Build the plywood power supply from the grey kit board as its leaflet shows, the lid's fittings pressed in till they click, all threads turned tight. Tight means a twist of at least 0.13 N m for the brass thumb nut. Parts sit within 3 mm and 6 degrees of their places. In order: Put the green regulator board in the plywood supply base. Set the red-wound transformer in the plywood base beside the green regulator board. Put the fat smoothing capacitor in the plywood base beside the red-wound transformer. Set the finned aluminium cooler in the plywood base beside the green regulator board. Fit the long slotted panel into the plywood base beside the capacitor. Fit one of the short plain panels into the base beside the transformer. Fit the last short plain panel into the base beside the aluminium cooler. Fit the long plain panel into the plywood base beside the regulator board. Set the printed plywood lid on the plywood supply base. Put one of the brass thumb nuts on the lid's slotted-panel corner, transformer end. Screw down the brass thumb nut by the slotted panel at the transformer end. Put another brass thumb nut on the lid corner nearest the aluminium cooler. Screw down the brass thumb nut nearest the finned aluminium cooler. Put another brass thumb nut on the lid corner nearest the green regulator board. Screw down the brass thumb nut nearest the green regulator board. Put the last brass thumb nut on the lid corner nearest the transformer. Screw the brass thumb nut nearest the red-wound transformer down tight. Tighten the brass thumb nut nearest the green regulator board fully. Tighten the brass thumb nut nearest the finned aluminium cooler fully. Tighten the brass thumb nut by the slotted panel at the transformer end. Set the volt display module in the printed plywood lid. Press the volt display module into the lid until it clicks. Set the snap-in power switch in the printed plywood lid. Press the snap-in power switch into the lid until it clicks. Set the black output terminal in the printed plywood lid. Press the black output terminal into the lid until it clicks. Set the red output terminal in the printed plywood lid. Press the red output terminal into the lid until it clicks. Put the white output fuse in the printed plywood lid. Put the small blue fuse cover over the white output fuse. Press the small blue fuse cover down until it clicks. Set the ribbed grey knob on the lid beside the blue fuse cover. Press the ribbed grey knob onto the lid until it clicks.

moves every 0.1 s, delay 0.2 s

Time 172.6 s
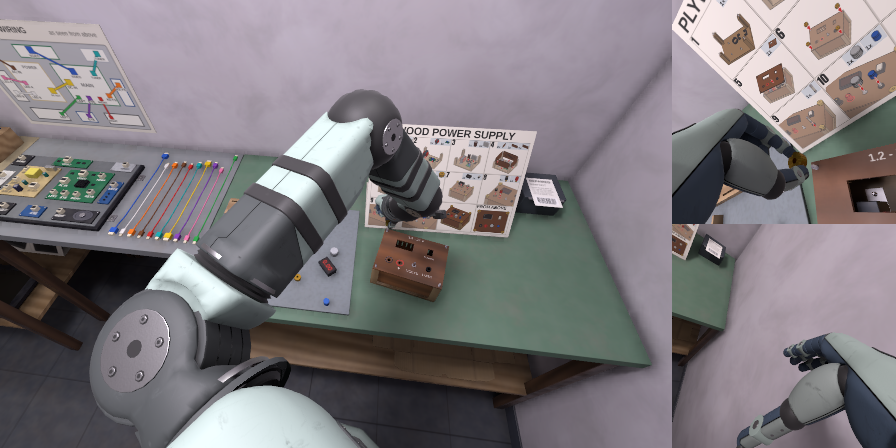C552 R631554207500600500568500573081t513490603i518589604m503590605r489590602e559502209 L532661380501600500520500402005t514474604i514449606m505462553r491464547e506557329 E543552

L500509499503500502500
L499509499
L499506499
Lt500491498
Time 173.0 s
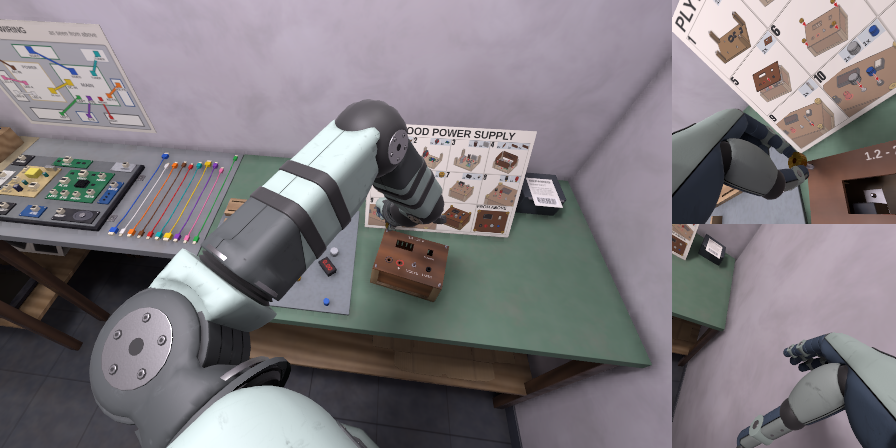C552 R631554207500600500568500573081t513490603i518589604m503590605r489590602e559502209 L532664380499600503520503402005t514474604i514449606m505462553r491464547e508560328 E543552

hold
hold
L499499500501500500500
L498499500
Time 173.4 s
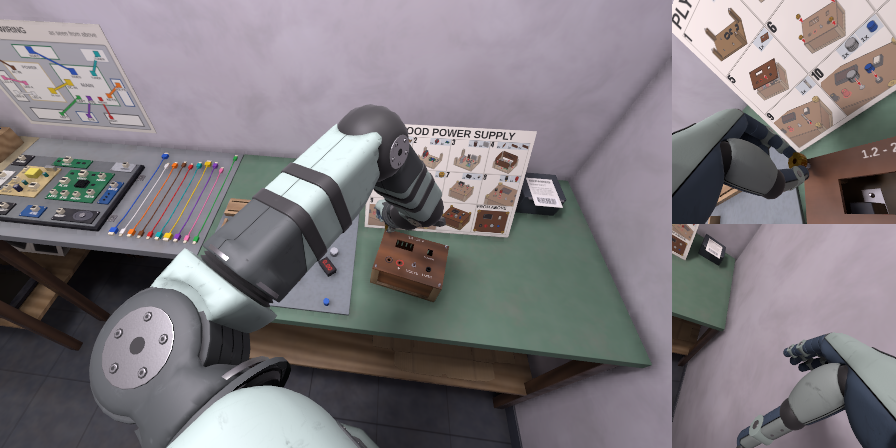C552 R631554207500600500568500573081t513490603i518589604m503590605r489590602e559502209 L532665380499600503520503402006t514474604i514450606m505462553r491464547e509561328 E543552

L498501499
L498503499500501500500
L499504500
L499504500
